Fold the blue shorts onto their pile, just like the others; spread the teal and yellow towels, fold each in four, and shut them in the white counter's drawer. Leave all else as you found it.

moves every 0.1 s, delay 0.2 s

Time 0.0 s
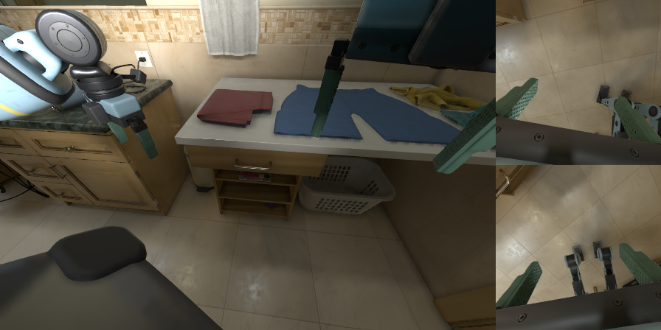C543 R535530287500600500585500447110e587502237 L431564331500600499585500447110e370538296 E531543

hold
E500491
E500468
E488447
E446456
E402475
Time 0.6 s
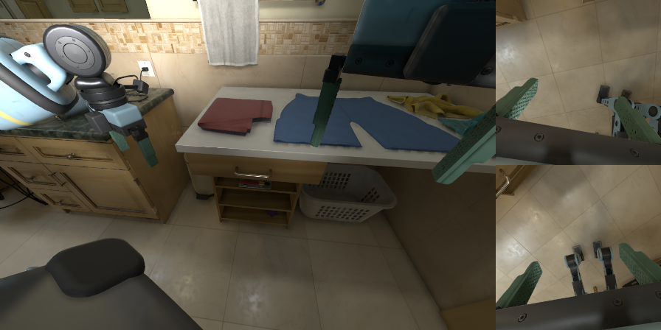C537 R534532286500600500585500448110e587504237 L430567330500600499585500448110e369540294 E531537

E373491
E368497
E382499
E409500
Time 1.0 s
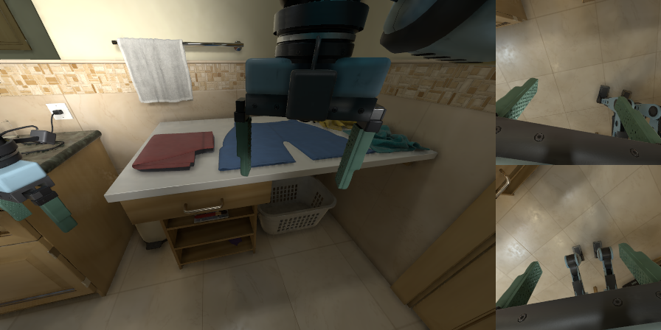C532 R504534295500600500600500492110e573506275 L392569287500600499600500492110e353542228 E504532

E445500
hold
hold
hold
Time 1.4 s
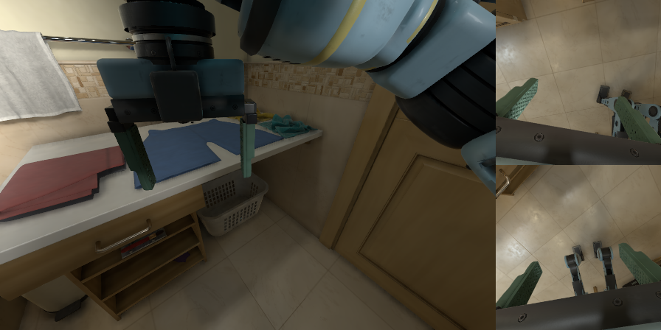C532 R483534293500600500597500523110e555506295 L378569251500600500597500523110e360542183 E486531

hold
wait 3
R500497500 L500497500
R500491499e497500502 L500491500e500492499
R500485498e495497502 L500485499e501485498
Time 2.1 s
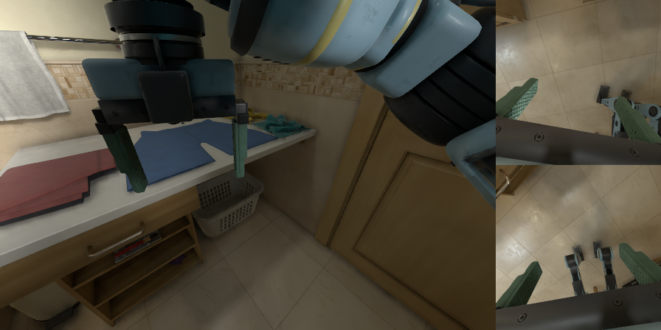C532 R482534293500600500597500524110e554506295 L378568250500600499597500524110e360542181 E486531

R500481499501500500500e496491500 L501481499501500500500e501482499
R500478500e495488498 L500478500e500483501
R500477500e496487497 L500478500e500483502
R500481500e498487498 L500482500e500483501
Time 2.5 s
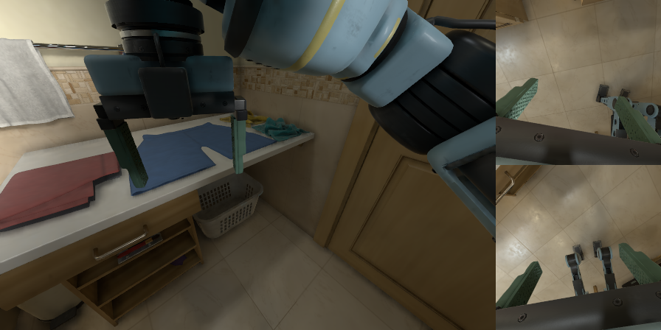C532 R482533295500600501597500524110e551511298 L377567252500600500597500524110e360543184 E486531

R500482500e499485498 L500481500e501482501
R500480500e499483497 L500480500e501480500
R500480500e499482497 L500480500e501479500
R500479500e499481496 L500479500e501480501
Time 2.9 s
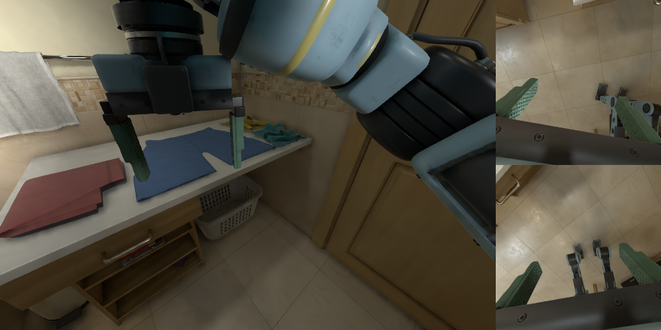C532 R481534298500600501597500524110e550513299 L377568255500600500597500524110e360545187 E486531

R500479500e499481496 L500480501e501482501
R500480500e500481496 L500480501e500483502
R500481501e501481496 L500481500e501483501
R500483501e500482497 L500483500e501484500
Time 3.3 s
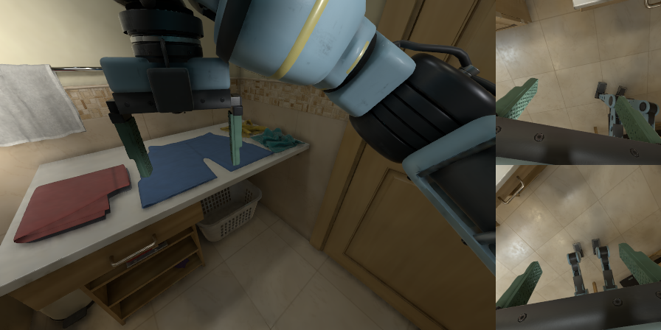C532 R480534301500600501597499524110e548514300 L376568258500600500597500524110e359546190 E486531

R500482500e500481497 L500482500e501484501
R500478500e500479496 L500479500e501483502
R500479500e500480496 L500479500e501483502
R500482500e500481497 L500481500e501484502
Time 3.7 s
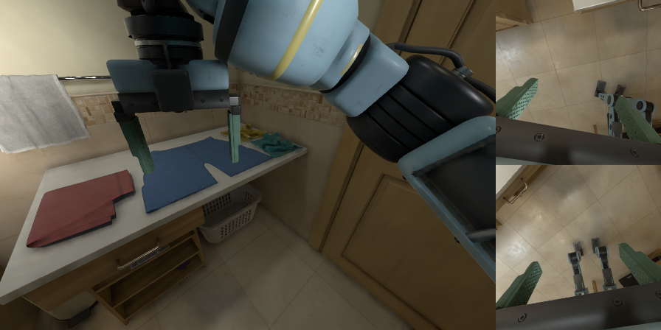C532 R480534303500600501597499524110e548514301 L375569260500600500597500524110e359547193 E486531

R499481500e500480497 L500481500e501484502
R499478501e500478496 L500479500e501482502
R500479501e500478496 L500479500e501480501
R500483500e501482498 L500483500e501480499
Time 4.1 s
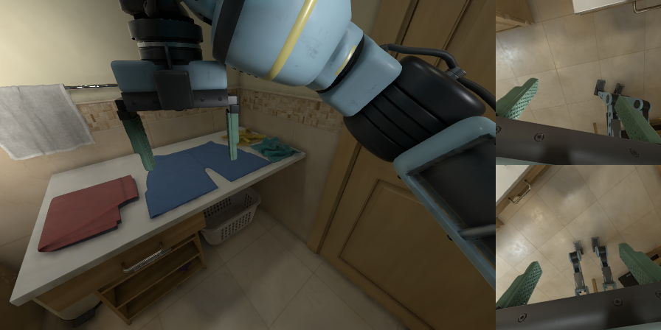C532 R479534306500600501597499524110e547515302 L375569263500600500597500524110e358549196 E486531

R500490500e502486499 L500489500e501483498
R500495501499500500500 L500495501499500500500e500490499
hold
R500500501
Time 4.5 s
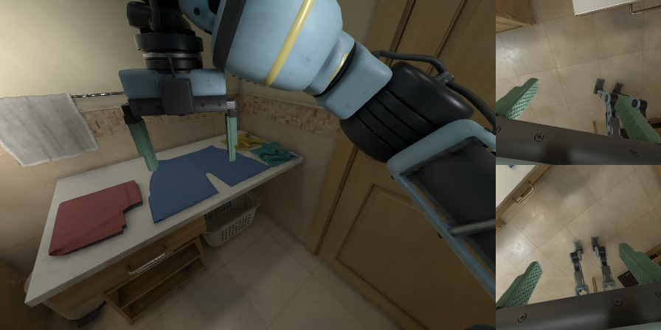C531 R478537308500600500597500524110e547516303 L374572265500600500597500524110e358550198 E486531

hold
hold
hold
E504509
E513533
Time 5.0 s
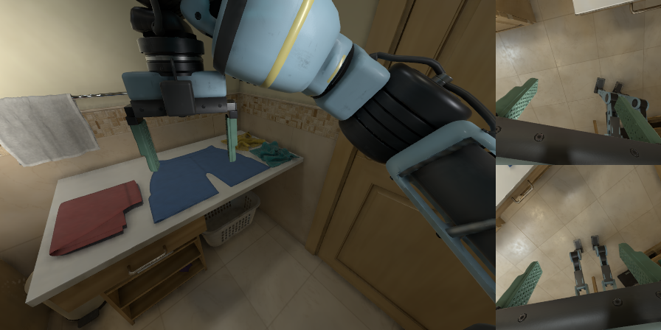C532 R478537308500600500597500524110e547516303 L374571265500600499597500524110e358550198 E486531

E525566
E537595
E543611
E541607
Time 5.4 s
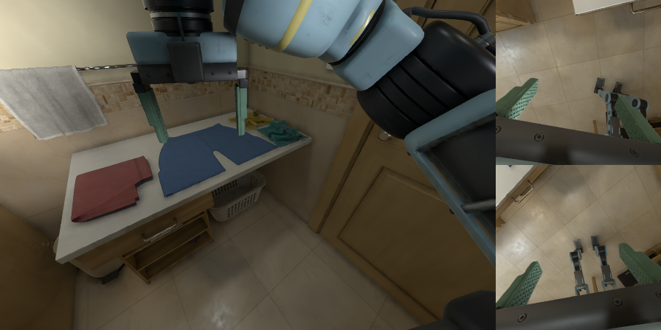C545 R486532311500600500599500515110e553511301 L378566277500600499599500515110e356545212 E491544

E532584
E519550
hold
hold
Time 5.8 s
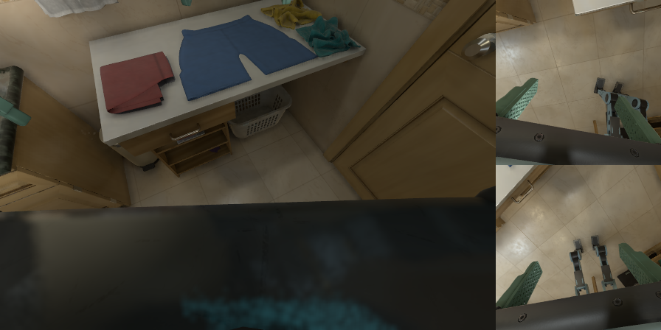C567 R498524318500600500600500501110e564504297 L387559300500600499600500501110e356537239 E499567

hold
hold
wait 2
R497507496500497500460e502500500
R494517493500494500460e505498499
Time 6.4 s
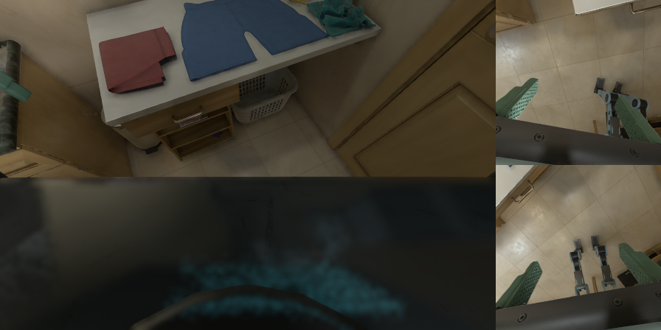C569 R499524319500600500600500499110e564503297 L387558302500600499600500500110e356537241 E500569

R491527489500491500460e507499499
R489534486500488500469e505498499
R488537485500487500500e504501500
R488537485500487501500e500509504
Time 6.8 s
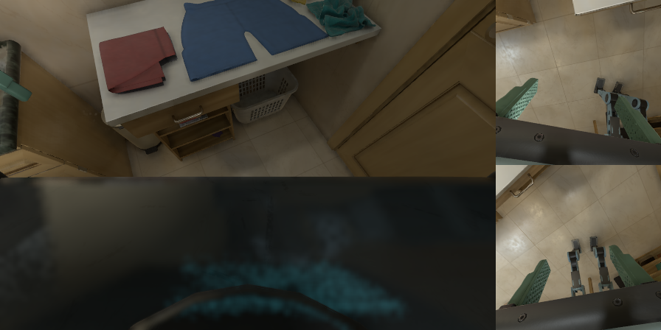C569 R496533315501600500599499510070e566503297 L387558302500600499600500500110e356537241 E500569

R488538485500487501500e497516507
R488538486500487500500 L500500500
R488537485500487500500
R487537485500487500500
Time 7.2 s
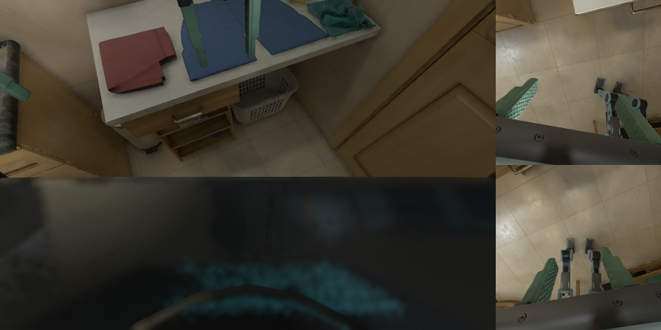C569 R491550308500600500595500530061e565508299 L387558302500600499600500500110e356537241 E500569

R487537485500487500500
R488537485500487500500
R488537485500487501500
R488536486500488501500e489518504
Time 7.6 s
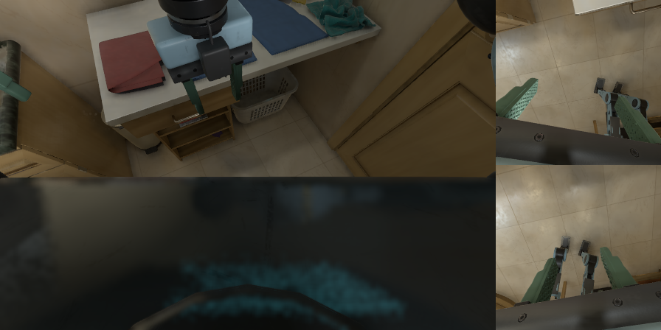C569 R485566302501600500588499548061e561517302 L387558302500600500600500500110e356537241 E500569

R490529488500490500500e490513502
R493521491500492500500e492509501
R497511496
hold
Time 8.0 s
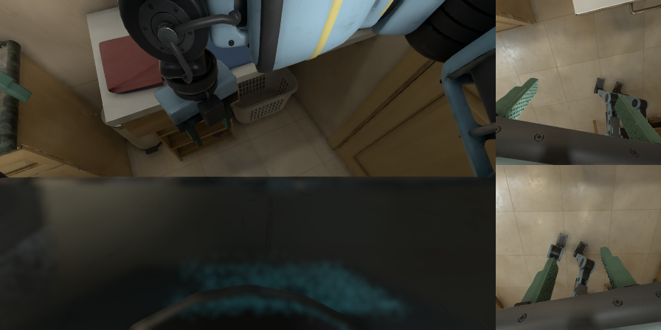C569 R480580296500600500578500563061e557524303 L387558302500600499600500500110e356537241 E500569

R500500500
hold
hold
hold
B501501499
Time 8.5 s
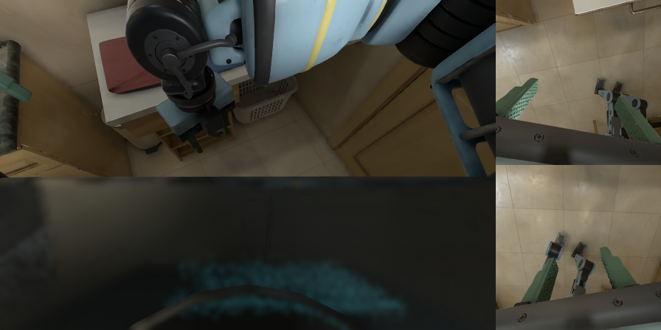C569 R480582295500600500577500564061e557524303 L387558302500600499600500500110e356537241 E500569

B505504498
B511508495
B517513493
B522517490
B527521488
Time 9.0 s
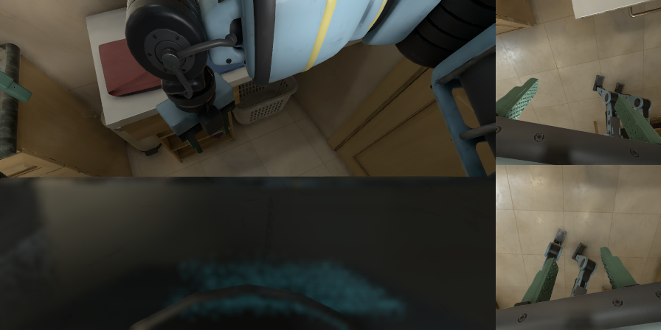C569 R480582296500600501577500564061e556524304 L387558302500600500600500500110e355537241 E500569

B531524485
B536527483
B540529482
B543532481
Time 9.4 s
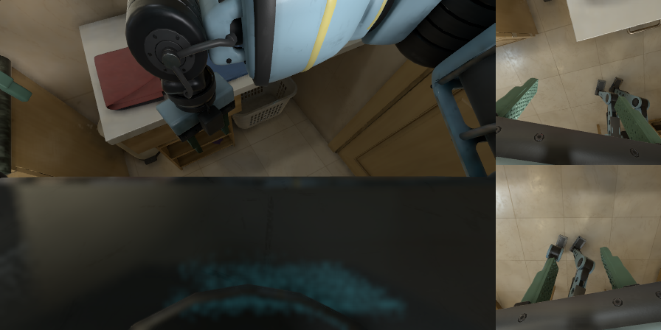C569 R480582296500600501577500564061e556524304 L387558302500600500600500500110e355537241 E500569

B544534480
B546535479
B548536478
B549536478
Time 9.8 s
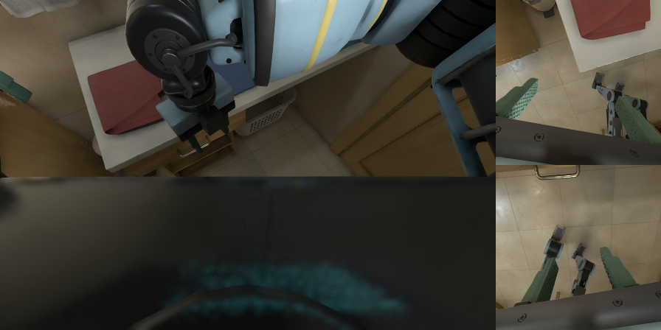C569 R480582296500600501577500564061e557524303 L387558302500600500600500500110e356537241 E500569

B549536478
B547535479
B546534479
B544533480
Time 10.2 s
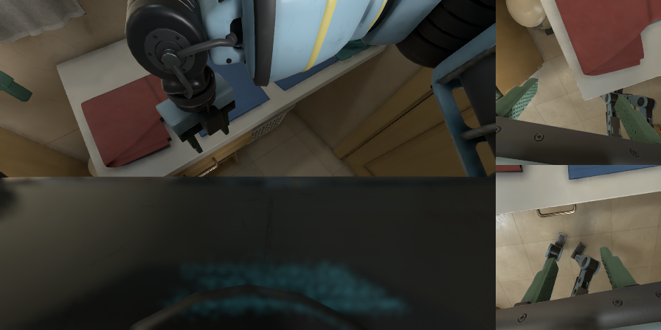C569 R480582295500600500577500564061e557524303 L387558302500600499600500500110e356537241 E500569

B541531481
B537528483
B534526484
B529522486
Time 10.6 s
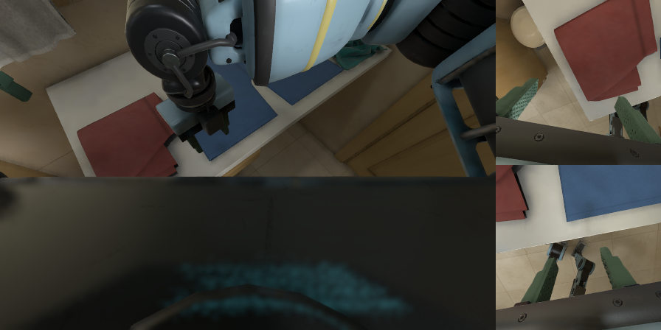C569 R480582295500600500577500564061e557524303 L387559302500600499600500499110e356537241 E500569

B525519489
B519515492
B514511494
B508506496
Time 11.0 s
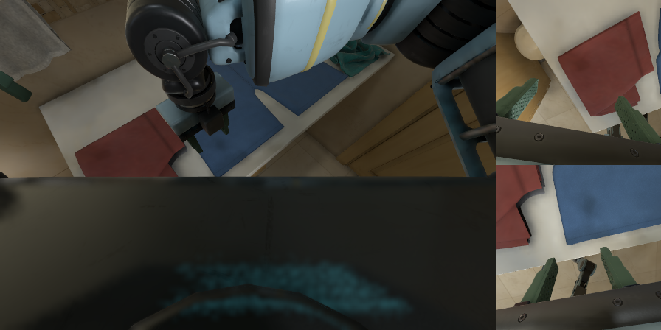C569 R480582295500600500577500564061e557524303 L387559302500600499600500500110e356537240 E500569

hold
hold
hold
hold
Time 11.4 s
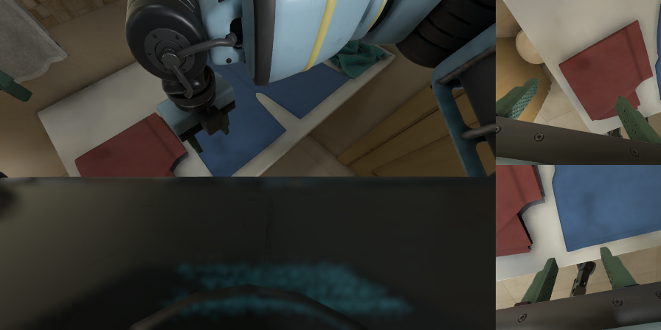C569 R480582295500600500577500564061e557524303 L387558302500600499600500499110e355537241 E500569

hold
R500501500 L505500510501498500460
L511500520502495501460
R500503500 L517502531503493501460
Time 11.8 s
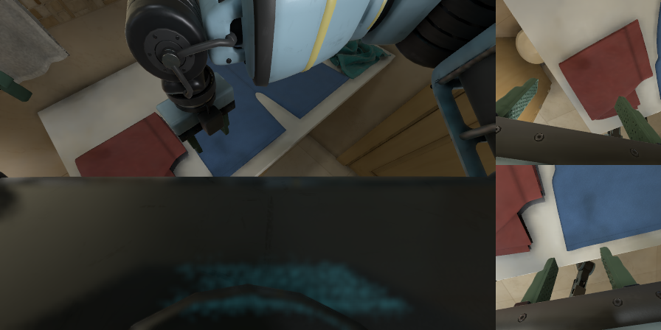C569 R480582295500600501577500564061e557524303 L388558304500600500600500501108e356537243 E500569

R500504500 L521504539505491501467e512500533
R500505500 L523505542505490501500e514494533
R500504499 L523505541505490502500e516494533
R500505499 L523507540506490502500e517498531
